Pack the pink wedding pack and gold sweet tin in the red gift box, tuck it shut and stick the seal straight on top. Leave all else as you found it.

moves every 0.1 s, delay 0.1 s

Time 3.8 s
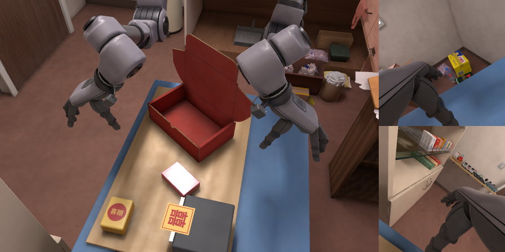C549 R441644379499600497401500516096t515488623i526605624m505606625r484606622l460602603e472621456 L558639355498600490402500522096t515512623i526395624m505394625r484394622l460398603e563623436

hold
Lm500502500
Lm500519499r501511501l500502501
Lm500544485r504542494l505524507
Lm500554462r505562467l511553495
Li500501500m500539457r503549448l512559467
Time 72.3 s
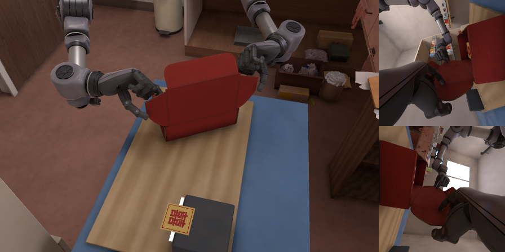C549 R480635384569528433572469562028t515517625i523576626m505544574r489540566l473538560e414619476 L540635405486528405595532495028t515483624i523423626m505457574r489460566l473462559e550621523

R506500506500510500500 L491500501500490500500
R503500506500511500500 L494500503500489500500
R503500506500512500500 L495500504500488500500t501498500
R503500506500512500500 L494500503500488500500t501497500
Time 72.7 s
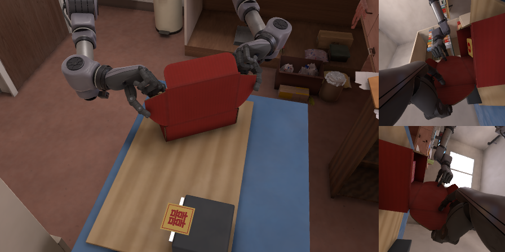C549 R481635386558528423581469550031t514514625i523576626m505544574r489540566l473538560e416621485 L537635406501528404594532510032t514487624i523424626m505457574r489460566l473462559e542621529

R503500506500512499500 L494500503500488500500t502496500
R502500505500512499500t501505500 L495500503500488501500i500502500
R502500505500511500500t502506499 L495500503500489501500t502488499i499509498m500500498r500500498l500500499
R503500506500511500500t502507499 L494501503500489500500t502479497i498518496m500500497r500500497l500500497
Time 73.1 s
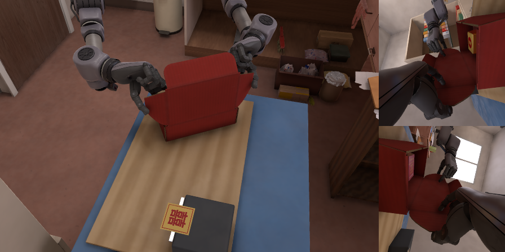C549 R481635388544528415588468535032t514513625i523576626m505544574r489540566l473538560e419622495 L536635407517529406591532526030t514487624i523427625m505457574r489460566l473462559e532621533

R504500510500509500500t502505499i500498499 L491500505499491500500t503476496i499519495m500500497r500500497
R506500514500505499500t502510500i500493499m500500499r500500499l500500499 L487500508499494500500t501501501i501490502m500500502r500500502l500500501
R508501515500501499500t502514499i499488498m500500497r500500497l500500497 L485500508500499500500t500510502
R509501514500497500500t501503500i500503500m500500501r500500501l500499500 L485500506500503500500t500513502
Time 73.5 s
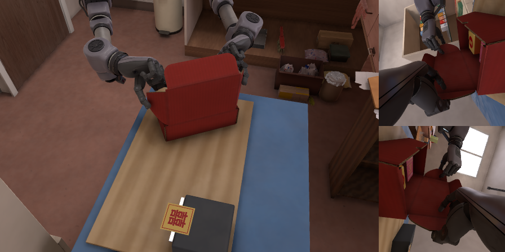C549 R482635392537528411591468527027t515516624i523572625m505544574r489540565l473538559e423622501 L532635409525528407588532534018t515478624i522432624m505457573r489460565l473462558e524620536

R511500513500493500500i501507501m500500501r500500501l500500501 L485500504500507500500t501506500
R510500511500490500500t500497500 L485500503500510500500
R510500509500487500500 L487500501500513500500
R509500507500486500500t501502500 L489500500500514500500t502496500
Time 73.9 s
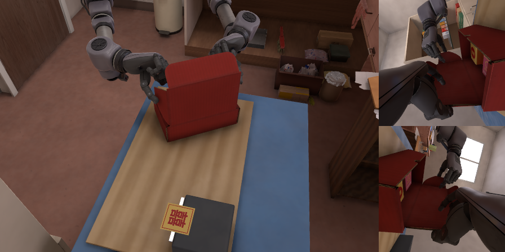C549 R487635398548528417586468539032t514513624i523576626m505544574r489540566l473538559e423622502 L525635411512528405592532521036t514491624i523424626m505457574r489460566l473462559e523620536

R506500503500490500500 L493501500500510500500t502494500
R501500500t501505501 L499501500t502492500
R492500498 L507500503t502492500
R484500496501500500500t501505500 L515500507501500501500t503492500
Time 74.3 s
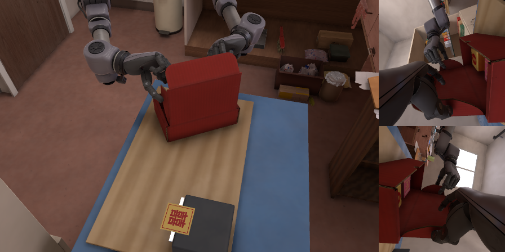C549 R488635399555528422582468547030t515515625i523576626m505544574r489540566l473538559e421622499 L524635411504528404594532513032t515487624i523424626m505457574r489460566l473462559e528621535

R475499498506500499500 L521499514504500504500t502493500
R469498502511501499500t501504500 L524498520508499508500
R469497506515501498500 L521497523512498511500
R473496507518501498500t500500499 L518496522514498512500t499501500
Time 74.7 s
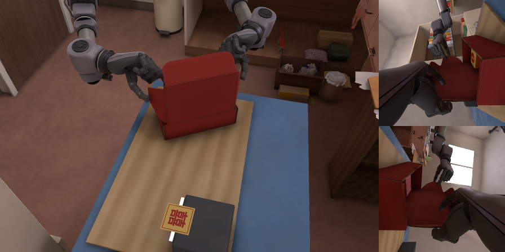C549 R476635399555538426582460541026t516519625i523576626m505544574r489540566l473538559e409620498 L533635419501539408590540518025t516480624i523424626m505457574r489460566l473462559e539619543

R475492501520502498500t499498500 L520491515514499513500t499503500
R478488493519502498500t499497500 L522488507513499513500t499503500
R480486487518501498500 L524486502513498513500
R479485486519501498500 L524485502514498513500
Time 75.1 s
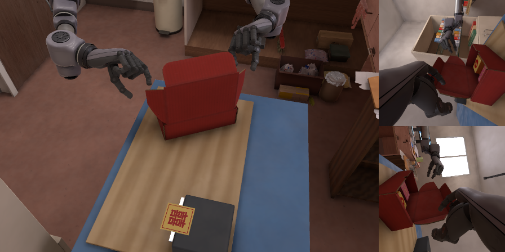C549 R467631399555555437582450528028t515517625i523576626m505544574r489540566l473538559e399618495 L541631424494554416582551527028t516483624i523424626m505457574r489460566l473462559e551616546

R479485487519502498500 L525485502515499513500
R480486488519502498500 L524486502514499513500
R483488488519501498500 L521488500514498513500
R488491488519501498500 L516491498514498513500
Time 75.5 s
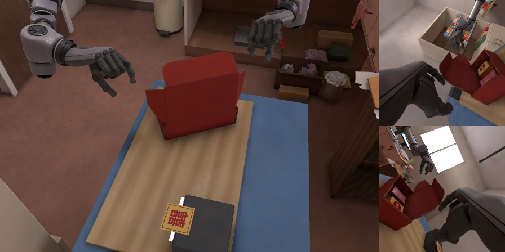C549 R457625393556571457580441508028t515516625i523576626m505544574r489540566l473538559e386611483 L552625426482571432568559543028t515483624i523424626m505457574r489460566l473462559e573609545

R499498491519502498500 L506498493514499513500
R510504494519502498500 L496505489514499513500
R515508495519501498500 L490508487514498513500
R516509495519501498500 L490508487514498513500
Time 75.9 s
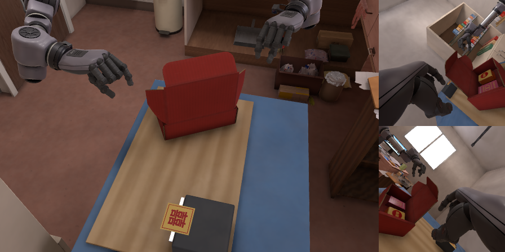C549 R459626391557578475579439491028t515516625i523576626m505544574r489540566l473538559e388612477 L552626423470578445557561555028t515483624i523424626m505457574r489460566l473462559e575609540

R516509495519501498500 L490509487514499513500
R516509496519502498500 L490509487514499513500
R516509495519502498500 L490509486514499513500
R516507494519501498500 L491507486514499513500
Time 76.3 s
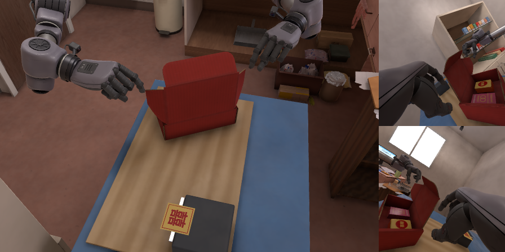C549 R467631390560580499576443470028t515516625i523576626m505544574r489540566l473538559e400614470 L546631417453580463542557570028t515483624i523424626m505457574r489460566l473462559e569615527

R514503493519501498500 L493503486514499513500
R512499491519501498500 L496499485514499513500
R511497490518501498500 L498496485514499512500
R510496490517501498500 L498496486513499511500
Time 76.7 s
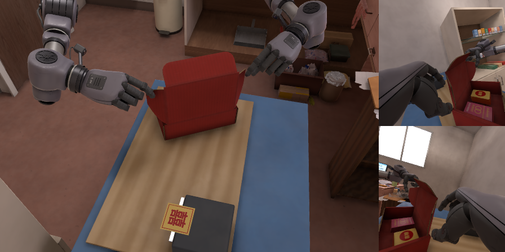C549 R472631387562576518574450455028t515516625i523576626m505544574r489540566l473538559e405614464 L544631412439576477532550581028t515483624i523424626m505457574r489460566l473462559e567616519

R508497492514501499500 L498497489510499509500
R504498495509501500500 L499498494506499506500
R502499498 L499499498503499503500
hold
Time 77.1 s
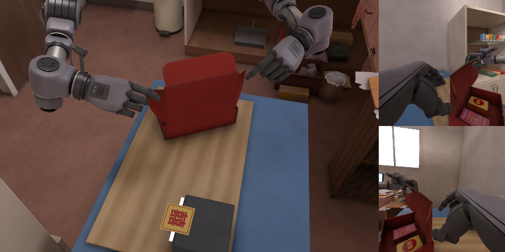C549 R475630385563571531573458446028t515516625i523576626m505544574r489540566l473538559e410612457 L543630408430570486525542587028t515483624i523424626m505457574r489460566l473462559e566615511

hold
hold
hold
R505500503 L494500497501501500500
R512500506501500501500 L487500494501502499500
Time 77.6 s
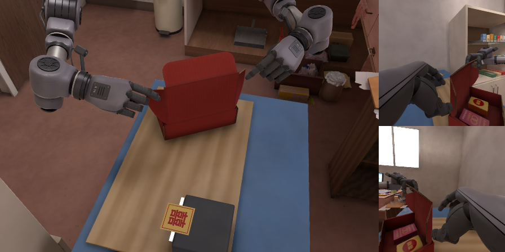C549 R476630385563571531573458446028t515516625i523576626m505544574r489540566l473538559e410613458 L542630408430570486525542587028t515483624i523424626m505457574r489460566l473462559e566616510

R518499508501499501500 L481499492501504499500
R521499509499498501500 L478499493501505499500
R520500510497496501500 L477500494499506498500
R518500509496494500500 L479500497497507497500
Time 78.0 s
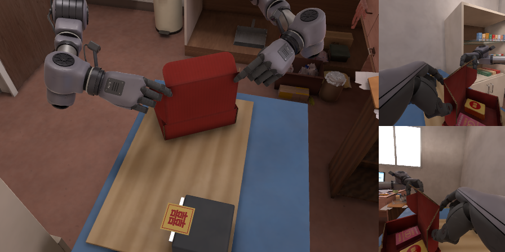C549 R484629389561573532576459449029t514515625i523576626m505544574r489540566l473538559e416614459 L533629405431572491532541586029t515484624i523424626m505457574r489460566l473462559e560617505

R515500508496493500500t501501500 L483500498496506497500t500499500
R511500506497495500500 L488500498497505498500
R506500503t502504499 L492500499t500497500
R503500501500499500500t502505499 Lt500496500
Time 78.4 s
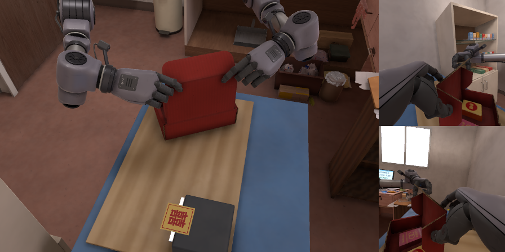C549 R488629392559574533579457456032t515513625i523576626m505544574r489540566l473538559e420615459 L528629404433574494540543581032t515487625i523423626m505457574r489460566l473462559e556617502

Rt502506499 Lt500495499
Rt501507500 Lt501494499
hold
Rt501507500 Lt501494500i500501500
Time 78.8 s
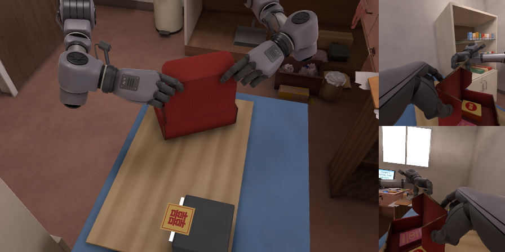C549 R489630392558574534579457457031t515514624i523577626m505544574r489540566l473538559e420614459 L528630404433574494540543581031t515486624i523423626m505457574r489460566l473462559e556617502

Rt501507500 Lt500493500
Rt501508499
Lt500493500
hold
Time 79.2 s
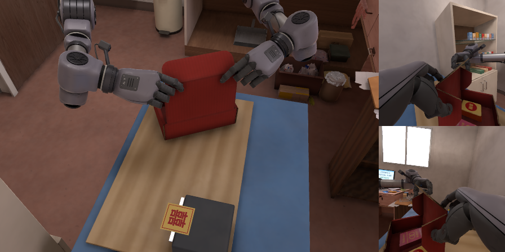C549 R489630392558574534579457457029t515516624i523577626m505544574r489540566l473538559e420614459 L528629404433574494539543581030t515485625i523423626m505457574r489460566l473462559e556617502

R498501505497498496500 L498502506495502501500i500502500
R495504513492495492500 L496504514489506502500
R494508519490492490500 L494508519486508503500t500494499
R494509519490491490500 L494510519486509503500
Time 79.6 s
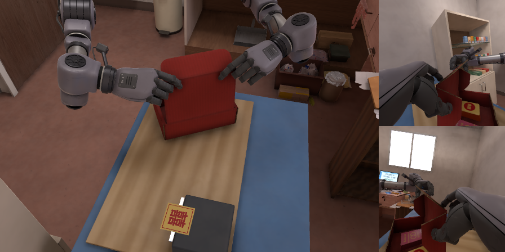C549 R487631395562572531578448464028t516517624i523577626m505544574r489540566l473538559e419615461 L526630408431572490543551574029t515483625i523423626m505457574r489460566l473462559e555618504

R495510517490490490500t500505500i500498500 L495511517487510503500
R495512517490489491500 L494513517487511502500i500503500
R495514516490489492500t500504500 L495514516487511500500
R495515514490489494500 L496514515488511499500t500497500
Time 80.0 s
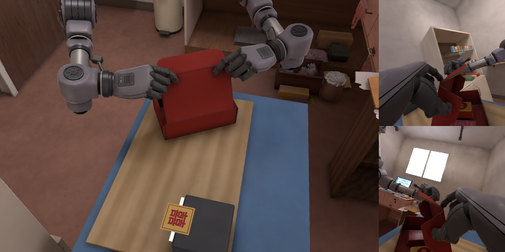C549 R485636403567567531573433487027t515518624i523577626m505544574r489540566l473538559e419617464 L524636416427567486552567553027t515482624i523422626m505457574r489460566l473462559e553619508

R496513512490489499500t500503500 L497513512491512495500
R497510509489489504500 L498510510493511490500i499504500
R497508507488489508500t500502500i500497499 L498508508494510487500
R497508507488490509500 L498509508495509486500t500497499
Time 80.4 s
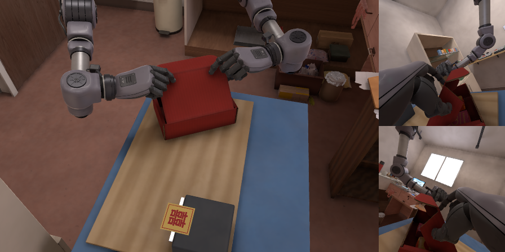C549 R483640407562573530575434507028t515518624i523578626m505544574r489540566l473538559e419616463 L523640420433573489565566537029t515483625i523422626m505457574r489460566l473462559e553619507

R498509508488492510500i500496500 L498510508496509485500
R499510508488493510500t500502500 L497510507496508485500i500505499
R500511509488494511500 L495511507496506484500
R501512509488495512500t499500500 L493512506497505484500i500504499
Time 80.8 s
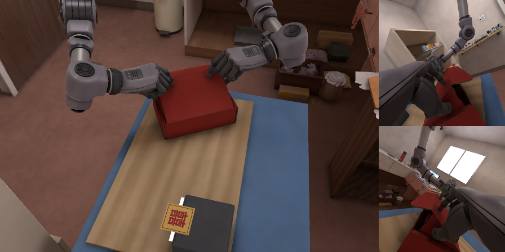C549 R482645410547586522581449527025t515519624i523575626m505544574r489540566l473538559e419616464 L522645423449586491582551524026t515482624i523425626m505457574r489460566l473462559e553619506

R501509507492496508500t500498500i500500499 L495509505498503488500t501499500
R501504502497498503500t500497500i500501500 L498504502t501500501i500501500
L500501500
Ri500502501 Li500499500
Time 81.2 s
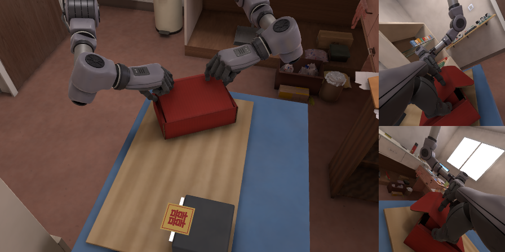C549 R482648412537592515584460536027t515517624i523575625m505544574r489540566l473538559e421617466 L521648424461592490589540520026t515482624i523426625m505457574r489460566l473462559e551619507

Ri500501500
R499496497 L501498499499501500500t500501500i500499500
R499491493499500500500 L503494496498502501500i500498500
R498481485499501499500 L507487490497502502500
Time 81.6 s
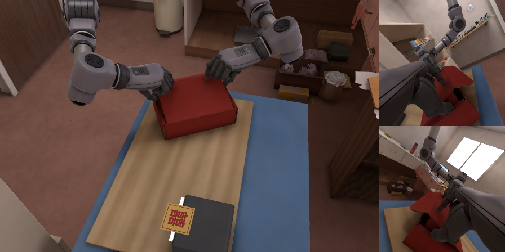C549 R482647411537592515584460536028t515516624i523576626m505544574r489540566l473538559e421617466 L522647424461591490589540519027t515483625i523425625m505457574r489460566l473462559e551619507

R497471477499501498500 L511481484495503503500
R497463476497500497500 L514476479493504504500
R497460482496501496500 L514473476492505505500i500500501
R498465504494502494500 L507480473491506506500
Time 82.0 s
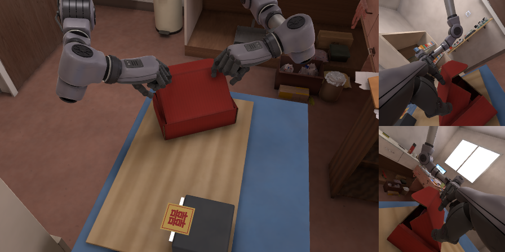C549 R481631401541590510583458536028t515516624i523576626m505544574r489540566l473538559e419613457 L527637415455588483588547509028t515483625i523424625m505457574r489460566l473462559e556616497

R499473530491502491500 L497492470490507506500
R500481546490503489500 L485506474490507506500
R502483549490503488500 L478517481490507507500
R511490545489503487500 L476522485490506506500
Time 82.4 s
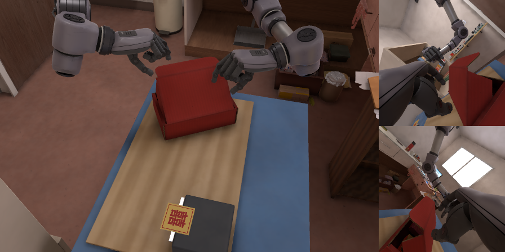C549 R481622414552585497579453539029t515516624i523576626m505544574r489540566l473538559e414617468 L523637405445581477583555494028t515483625i523423626m505457574r489460566l473462559e554613487

R522501537489503487500 L478520487490505505500
R532510530489502488500 L484516490492504504500
R535515524490502489500 L490510494495503502500
R530514517492502491500 L495505496
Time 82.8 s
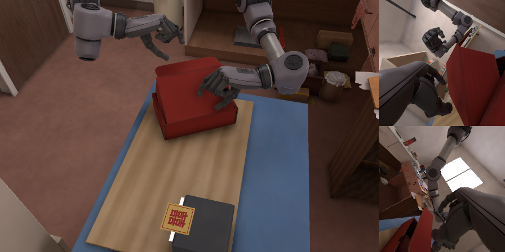C549 R492622428566573481572446545029t515516624i523576626m505544574r489540566l473538559e416621490 L514644399437573472578560481028t515483625i523424626m505457574r489460566l473462559e549610480

R519510511495501494500
R510505505497501497500
hold
hold
